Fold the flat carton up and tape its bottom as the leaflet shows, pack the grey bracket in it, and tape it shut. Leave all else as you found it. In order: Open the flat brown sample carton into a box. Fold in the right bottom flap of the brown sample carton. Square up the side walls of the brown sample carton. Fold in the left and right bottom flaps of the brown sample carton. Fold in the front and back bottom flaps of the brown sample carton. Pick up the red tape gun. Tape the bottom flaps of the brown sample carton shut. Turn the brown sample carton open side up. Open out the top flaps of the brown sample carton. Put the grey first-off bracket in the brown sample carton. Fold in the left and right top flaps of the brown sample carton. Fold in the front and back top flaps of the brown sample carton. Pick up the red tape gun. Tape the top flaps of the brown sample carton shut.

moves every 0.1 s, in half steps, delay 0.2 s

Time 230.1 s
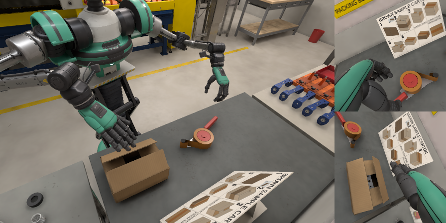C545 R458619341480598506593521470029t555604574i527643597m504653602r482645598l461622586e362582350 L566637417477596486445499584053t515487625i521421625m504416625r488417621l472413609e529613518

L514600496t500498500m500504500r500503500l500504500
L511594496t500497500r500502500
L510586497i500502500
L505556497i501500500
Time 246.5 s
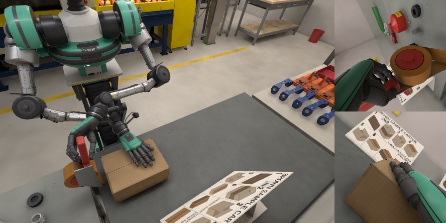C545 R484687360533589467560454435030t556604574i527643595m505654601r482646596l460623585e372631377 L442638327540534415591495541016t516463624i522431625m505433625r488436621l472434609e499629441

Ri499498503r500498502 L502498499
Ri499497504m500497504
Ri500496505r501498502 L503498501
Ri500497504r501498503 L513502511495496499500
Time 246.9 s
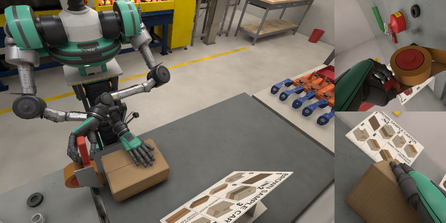C545 R484687360533589467560454435030t556604574i526643596m504654601r482645597l460623585e372631377 L442638327540533414591495541016t516464624i522431625m505433625r488436621l472434609e499629441

Rr501498503 L521504520491494493500
Ri500498503r501498502 L518504519498496485500
Rm501497503 L510500508507498477500
Ri500498502 L504500500515500470500
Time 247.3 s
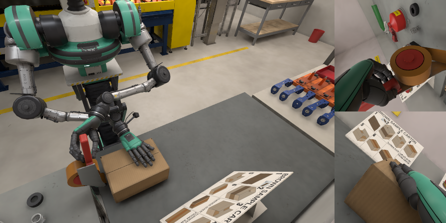C545 R484687360533588467560453435029t556604574i526643597m504653602r482645598l460622585e372631377 L444638330542530414590495543016t516464624i522431625m505433625r488436621l472434609e499631445

L503502498517500466500t499475489i499517495
Ri501498502r500498503 L503500498519500465500
L503500498519500465500t496476489i499519494r500499501
Rr500498502 L503498498519500465500
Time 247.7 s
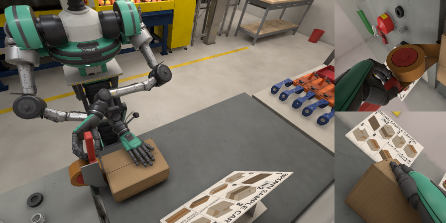C545 R484687360533588467560453435029t556604574i526643597m504653602r483645597l460622585e372631377 L445638331548527417587474542016t520463624i521429625m504435624r488440620l472434609e501627440

L503500498518498468500t491476489r500498501
L503500498513498478500t489476489r499497501
Rt500499502
Rr500498503 Lt486476489m500505498r500499500
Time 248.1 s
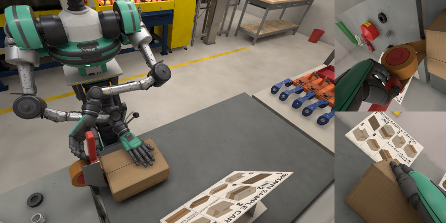C545 R484687360533588467560453435029t556604574i527643597m504653602r482645597l460622585e372631377 L445638331554525420578450537014t525462624i519428625m504437623r488439621l472434609e499621433

hold
Rt501498502 L504500500502500496500
Rr501498502 L504500500505500492500t485477488r500502499
Rt501499502r501499502 L503500498507500489500
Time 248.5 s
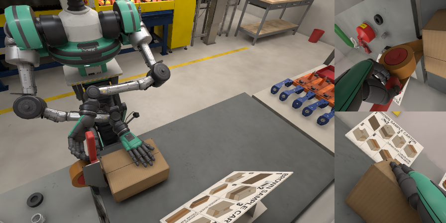C545 R484687360532589467560454435029t556604574i527643597m504653602r482645598l460622585e373631377 L445638331555525420576447537014t525461624i518427625m504437623r488437621l472434609e498620432

L503500498510498485500
Ri499499502r500499502 L506500499510498485500t484477488i504521495r500501500
Rt501499501r500496504 L506502499507498489500
Rr500495505
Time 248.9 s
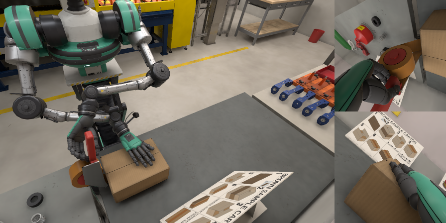C545 R484687360533589467560453435029t556604575i527643597m504653602r483645598l460622585e372631377 L445638331556524421574442535013t526460623i517426625m504437623r488439620l472434609e498619430

Ri500496504r500495505 Lt482477488r500499501
Ri500496505r500499500 L509500499
R493528497503500505500i500497503r499500499 L509498499
Ri500498502m500499502 L509490499r500498500
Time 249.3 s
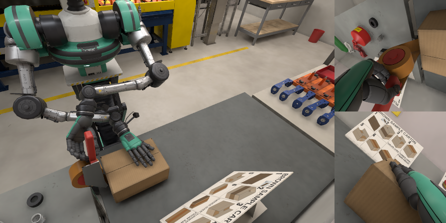C545 R484687360533588466560453435029t556604574i527643598m504653602r483644599l460622585e373631377 L444638331557524422572439534013t527460623i517425625m504437623r488439620l472434609e497619429

Rt500499501i500497503r499500499 L508480498
Ri500499501r500499498 L508474498503498493500
Ri500499500m500496504 L506474499r500502499
Ri500499500m500495505r499497500 L507474500503500493500
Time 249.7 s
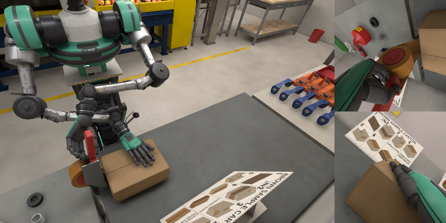C545 R484687360533588466560453435029t555604574i527643598m504653602r483644599l460622585e372631377 L445637331557524422572439534013t527459623i517425625m504437623r488437621l472434609e497618429

Rm500496504r499501497 L509474499
Rt500499501i499498502m500498502r499500500 L509474499503498493500t481476487r500501500
Rm500498501 L507476500
Rr500502500 L507484500503498493500
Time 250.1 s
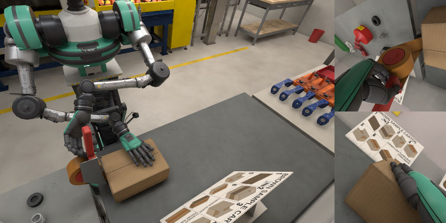C545 R484687360533589467560454435029t555604574i527643596m505653602r482644596l460622585e372631377 L445631331557524421572439533013t527459623i518425625m504437623r488439620l472434609e498616427

Rt501499502i499498503m499498502r501500502 L509492499
Rm499497503 Lr500499501
Ri499498503
Rt502498502m500497504 L509500499502498496500
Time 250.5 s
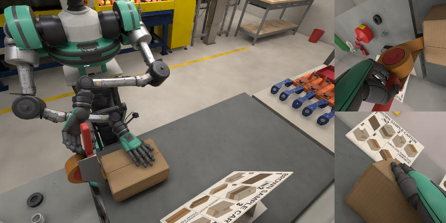C545 R484687360533589468560454435029t554604574i527644596m505654601r482646595l460623585e372631377 L444628331557524421571438533013t527459623i517425625m504437623r488439620l472434609e497615426

Rm500497504r500499502 L512500500495498508500m501506498r500498500
L513500502487498522500
Rm500497503l500499501 L513500502483498531500
Rt502498501 L511498503483498534500i503522495r500502499
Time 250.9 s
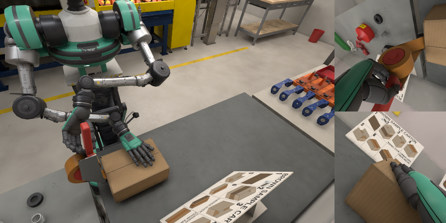C545 R484687360533589467560454435030t555604574i527644596m504654601r482645596l460623585e372631377 L445628331556524421573441534013t526459623i518425625m504437624r488438621l472434609e498615427

L511498503483498534500
Rm500497504r500499501l500499502 L511498503481498535500i501523494
Rt502499501l500500501 L511496503481500535500
Rm499497504 L511494503480500533500
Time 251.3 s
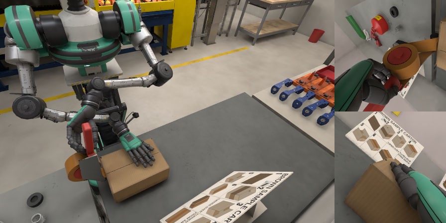C545 R484687360533589467560454435029t554604574i527644597m505653601r482645597l460622585e372631377 L446628332551527418584465541015t521460623i521425625m504434624r488438620l472434609e502621435

L510484501480500533500i500520495m501511496
Rt503498501l500498502 L507478500484500528500e504516526
Rr500498502l500498503 L499474498495500508500t491474487i500517496r500503499
Rl500498502 L492478495508500486500
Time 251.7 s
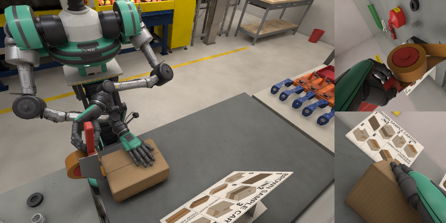C545 R484687360533589467560454435029t555604574i527644597m504654602r482645597l460623586e372631377 L447626332543527414590496544016t515462623i522429625m505433625r487436621l472434609e503628445

Rt502498502 L489482490516500472500i499514496m500511496
Rm499497503l500501498 L489486490516500472500i499510497r501507498l499502500
L494492494510500482500t499471487i499507498m500510496
Rt502499501
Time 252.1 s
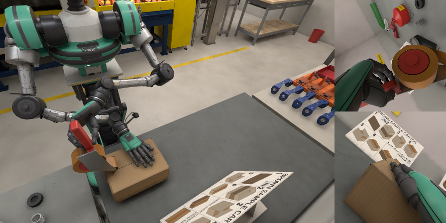C545 R484687360533588467560453435029t555604574i527643597m505653602r482645597l460621587e372631377 L446622332545527415589487544016t509464624i523434624m505433625r487432622l472432609e503624440

Rl499501497 Lt500472487i499509498l500502500
Rt503498501l499501497
Rl500501497 L501500497500500500500t501472487l500501500
Rl500501497 L501500497
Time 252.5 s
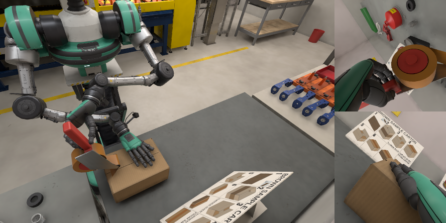C545 R484687360533588467560453435029t556604574i526643597m504653602r482645597l460622587e372631377 L445621331548527416588478543016t510464624i523433625m505433625r487433622l471433609e503621436

Rl500501496 L492508491496496500500
Rt502499501 L478522478491490501500t502472487i498510497l500501500
Rt501499501l500500498 L471532475489490502500
Rt502498501l500501500 L482528485
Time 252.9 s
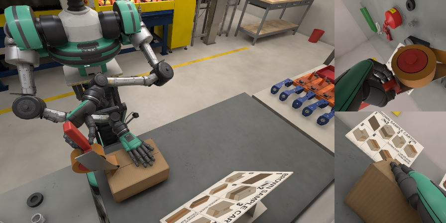C545 R484687360533588467560453435029t555604574i527643597m505653602r482645597l460623585e372631377 L445622331548526417587478544016t511464624i523432625m505433625r487433622l471433610e502622436

L495518496
Rt502499501l500499502 L504510500500500500500t503472488i499511497
Rt504498501 L506504499
Rt503498501m498497503
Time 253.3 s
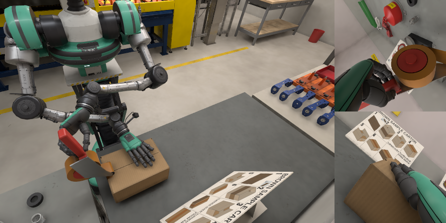C545 R484687360533589467560454435029t554604574i527643597m505653602r483645597l460624584e372631377 L440627328552523418585481549016t511464624i522432625m505432625r487433622l471432610e496626435

Rt502498501 Lt505472487r501508497
Rt501499501 L502504496
Rt501499501r500499502 L508508493
Rt500499501 L508508493499500503500t506472487
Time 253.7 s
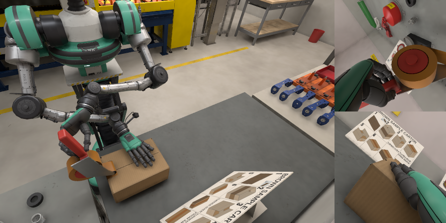C545 R484687360533589468560454435029t554604574i527644597m504653602r482645597l460623585e372631377 L441627328552523418585480549016t511464624i522433625m505433625r488432621l471432610e496626435

Rt499500501m499497504 L509506495
Rt499500501r500496504 Lt508471487i499509497l500504499
Rt499500500r500495505
Rr501497503 Lt509471487
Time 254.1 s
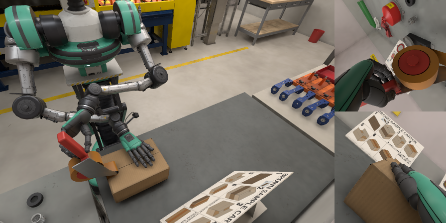C545 R484687360533589468560454435029t553604574i527644597m504654602r482645597l460623585e372631377 L441628327552523418585480549016t510464624i522434625m505433625r488432621l471431610e496626435

Rm499497503r501499501 L497502495
Rt500500501 L490502492t510471487i499508498l499504500
Rt500500501m499497503 L486502488
Rt499500500 L485500486t511470487
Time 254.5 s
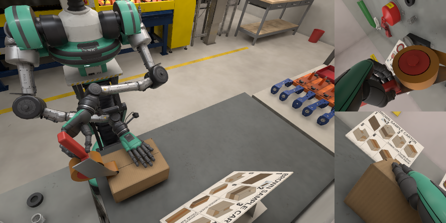C545 R484687360533589467560454435028t550605574i527644597m504654602r483645597l460623585e372631377 L441628327552523418585480549016t511465624i522434624m505433625r488432621l471431609e496626435

Rt500499500r500498502 L487500489
Rt500499500m500497504
Rt501500501m500497504 Lt512470487l499503500
Rt500500501
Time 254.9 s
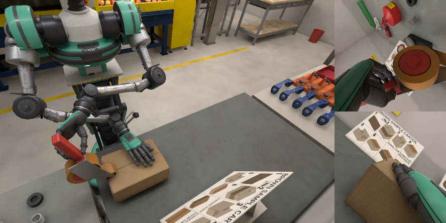C545 R484687360533589467560454435028t549606574i526644597m504654602r482645597l460623585e372631377 L438628325552523418585480549016t511465624i522434625m505433625r488432621l471431610e493626433

Rm500498502
Rt501499501i501497502 L510502501
Rt501499501 L527504510t513470486m499510496l499502499
Ri501497503m501497504 L541504518
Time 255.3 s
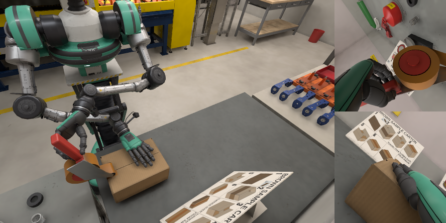C545 R484687360533589467560454435028t549606574i526644597m503654602r482645597l460623585e372631377 L438628325552523418585480549016t512465624i522434625m505433625r488432621l471431610e493626432

Rt500499501i501499502m501496504 L550504522
Rm501497503 L550502522t514470486l499504500
Ri501497504m501496504r500498503 L550504522
Rt501500500 L540504516
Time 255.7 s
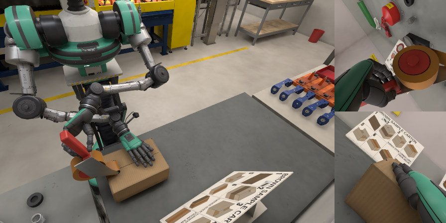C545 R484687360533589467560454435028t550606574i527644596m504654602r482645597l460623585e372631377 L444628329552522418585480548016t512465624i522434625m504433625r488432621l471431609e498626437

hold
Rt500500501i500497503r500499501 L509504499
Rt500500501 Lt515470486r500508497l499502500
Rt500499501
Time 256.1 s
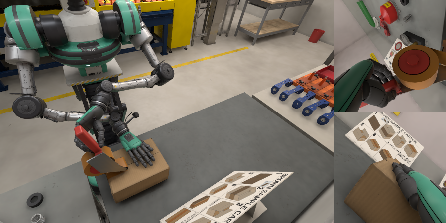C545 R484687360533589467560454435028t550606574i527644597m505654602r483645597l460623585e372631377 L451627333552522418585480548016t513465624i522434625m504433625r488432621l471432610e504625442

R489512502t501499501r500498501
R481484516r500498502
R470472543r500497502e471498494
R455478573498498501500t503499500r500499501e464504503
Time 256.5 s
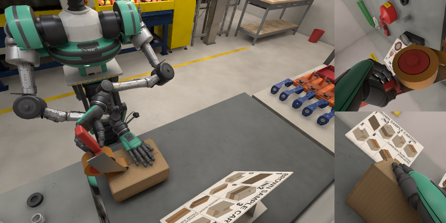C545 R483687361532589467560454435028t551606574i527643597m505653602r483645597l460623585e372631377 L451627332552522418585480549016t514465624i522434625m504433625r487433621l471432610e504625442

R449494586t503499500i500502498m499502498r500501499e465512511
R450504583t503499499m499503497e469516518
R464514561501498502500
R482526532
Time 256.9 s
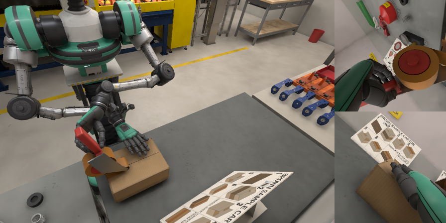C545 R475683373532589467561454435027t554604575i527641599m505651605r482643599l460623585e366632378 L451628332552523418585480549016t514465624i522434625m504433625r487432621l471431610e504625442

R493536509r500501500
R498538501m500500499
R498532501m501500500
R497526499m501498503r500497503 L502502499498500504500
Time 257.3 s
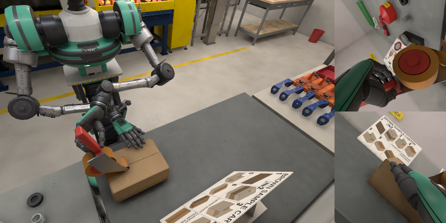C545 R471688381532589467561454436031t555604574i527645595m504655600r482646596l460623585e363635381 L451628332552523418585480549016t514465624i522434625m504433625r487432621l471431610e504625442

Rm501497504l501499502
R497518499506500506500
R497518499i500495506r501495505l501497504
Ri500495507m501495506l501496506 L511502503
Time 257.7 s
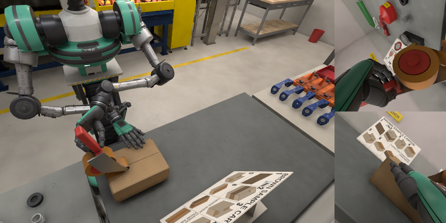C545 R471689381533588465561452437034t555604574i527647592m504657597r482648593l459626581e363636382 L451628332552522418585480549016t514465624i522434625m504433625r487432621l471431610e504625442

Ri500494507m501494507l501495506 L529502513
Ri500493508m501493508 L543502521
Rm501492509r500495506l501495506 L549504524
Ri500492509m501492509r500496505l501495506 L549502524
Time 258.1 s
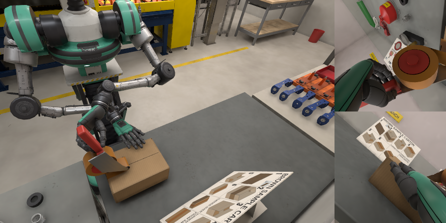C545 R471689381534587465561451437033t555604574i527647593m504656598r482647593l460625583e363636382 L454627334552522418585480549016t514465624i522434625m504433625r487432621l471432610e507624445

Rm501492509r500496505 L551502523
Rm501491509r500496506 L548502523i499508498r501509496l500502499
Ri500492509m501491510r500494507 L548502523
Ri500492510r501493508 L548502523
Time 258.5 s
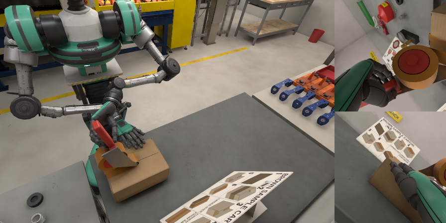C545 R471689381534587464560451437032t555604574i527646594m504655599r482647595l460624584e363636382 L462627339552522418585480548016t514465624i522434625m504433625r487433621l471432610e512623451

Ri500491510 L551502523t514470486m500509497r500508497l500503500
Ri500491510m501491510r501493508l501496505 L551504523
Ri500492508 L549502524
Ri500492509m501491509l501497503 L539502519
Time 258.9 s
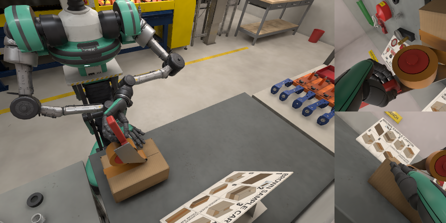C545 R471689381534587464560450437031t555604574i527645595m504654601r482646596l460623585e363636382 L471627343552522418585480548016t515465624i522433625m504433624r488433620l471432609e518620459

Ri500491509l501496503 L523502507
Rl501496504 L509504499
Rm501491509l501496504
Ri500490509l501495505
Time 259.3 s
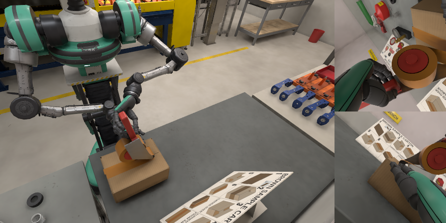C545 R471688381534587464560450437030t555604574i527644596m504654602r482645597l460623585e363636382 L478627347552522418585480548016t516465624i522433625m504433625r487433620l471433609e522616466

Rr500494506l501496504 L514504503
Rl501496504 L531504514
Ri500490510l501495504 L547504521
L552504525
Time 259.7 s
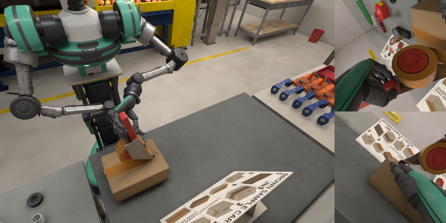C545 R471688381534587464560450437030t555604574i527643596m504653602r482645598l460622586e363636382 L480627348552522418585480549016t516464624i522433625m504433625r487433620l471433609e523615468

Rl501495505 L552504525
Rl501497504 L552504525
Ri499490511 L552504525
Rr501495505l501496505 L549498524t508471486l500501500
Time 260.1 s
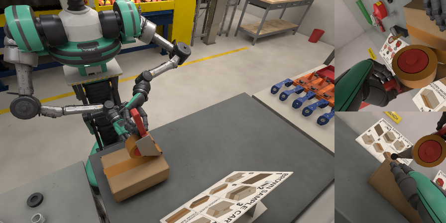C545 R471688381534587464560450437030t555604574i527643596m504653602r482645598l460621586e363636382 L488627352552522418585480548016t516465624i522433625m504433625r487433620l471433609e527611475

Ri500490510 L555496526494500510500t507472487i499510497m500510496
Ri500491509l501497504 L563494528485500523500t504473487i498512496l501499500
Rl501497503 L569496531480498533500t502474488i498513496r501506498
Ri500490510m501492508l501497503 L565498531479500538500
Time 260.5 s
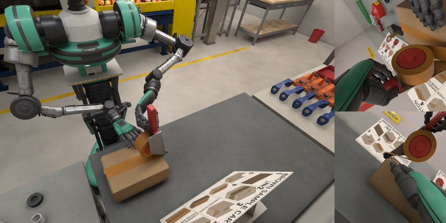C545 R471688381535587464560450437030t555604574i527644597m504653602r482644598l460622586e363636382 L498627358552523417586482549015t522462624i522431625m504433625r488435619l472434609e529604485

L562498530479500538500t500475488l500501500
L565498531478500541500
Rl501498503 L574500535475500545500
L577508536474498546500t499475489i500513497
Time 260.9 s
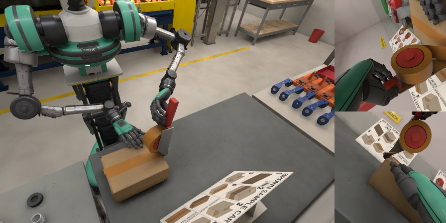C545 R471688381535587464560450437030t555604574i527644597m504653602r482645598l460622586e363636382 L513627365545524414586514548015t522462624i520431625m504434624r488436619l473434609e525606502

L570516533474498546500
Rm502492508l502497503 L559528528474498543500
Rl502496504 L550538522475498540500t498474488
Rl501497503 L543544518477496539500e454564490
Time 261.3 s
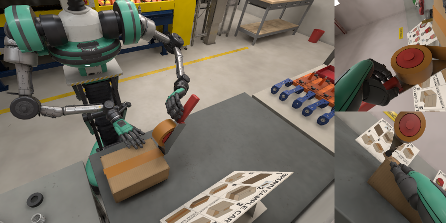C545 R471688381535587464560450437030t555604574i527644597m504653602r482645597l460623586e363636382 L525629372537523410579543544015t521463624i521431625m504434624r488436619l472434609e518614507

Ri500489510l501498502 L541544518479498538500
Rm501493508 L528530511486498527500t498473488i500511497
hold
hold
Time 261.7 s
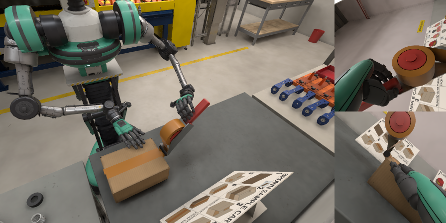C545 R471688381535587464560450437030t555604574i527644597m505653602r482645597l460623585e363636382 L534637377532518407563569536015t519464624i521432625m504434624r488435619l472434609e510625507

Rr501495506 L499498498
Rm501494507 L499500498498500501500
Ri499489511r501495506 L487504494496506498500
L475506489493512492500t499472487i500509497
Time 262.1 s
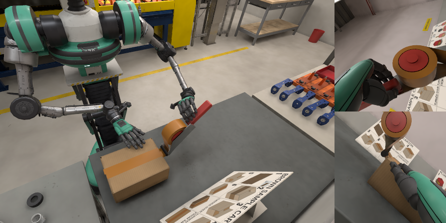C545 R471688381535587464560450437030t555604574i527644596m504654602r482645597l460623585e363636382 L536638377532518407559573534016t518465624i521433625m504434624r488435619l472434609e509627506

Rm501492508r501496505 L477506488489510502500
L489502493487504517500
Rm501493507r501496504l500498503 L497500495484502528500
Ri499488512m501494506r501495505 L499498498483500534500t500470487i499506499r501507498l501502499
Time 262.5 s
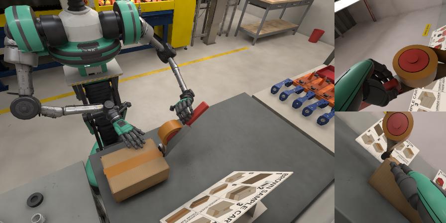C545 R471688381535587464560450437030t555604574i527644596m504654602r482645597l460623585e363636382 L532639376527513405563572528016t517465624i522434624m504434624r488434619l472434609e509628504

Rm501493507r501496504 L499498498481500535500i499504499m501508497r501507498l501504499
Rm501492508r501495505l501498502 L499498498483500534500i499502499l501504499
L498498497488500523500t506467486i500501500r500508497l500504499
L498500497493500511500t508466486i500499501m500506498r500508497
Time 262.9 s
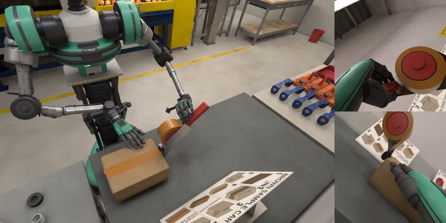C545 R471688381535587464560450437030t555604574i527644596m504654601r482645597l460623585e363636382 L531639376525508403547586519017t512469625i521437624m504435624r489432620l473429609e504633501

Rl501497503 Lt510465486i500507498m500505499r500506498l499504500
Rr501495506 Lt511465485r500506498l498504500
Ri500487512 L499498498499500505500t512465485m500505498
L499498498494500513500i499505498
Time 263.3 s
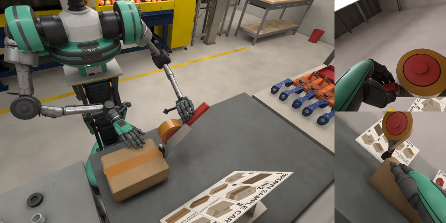C545 R471688381535587464560450437030t555604574i527644596m504654602r482645597l460623585e363636382 L531639375524505403540591515017t510469625i521439624m504435624r489430620l474426609e502635500

Ri500487512r501495505 L501500497489500521500t513465485r500506498
L501500497487502524500l497505500
L498498497487502524500t515464485i500504499r499506498
L498498497490500518500t517464485i500503499l496506500
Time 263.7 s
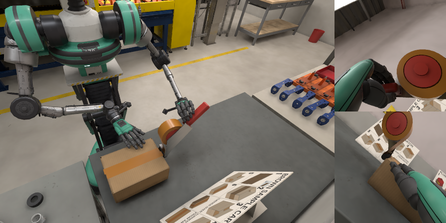C545 R472688381535587464560450437030t555604574i527643597m504653602r482645598l460623585e363636382 L531639376524504403534593513017t509470625i520440623m504434624r489429620l474424609e500637499

Lt519463484i500502499l495507500
Lt521463484l494507500
Lr499507499
Ri500488512 L496500498t522462483l494507500
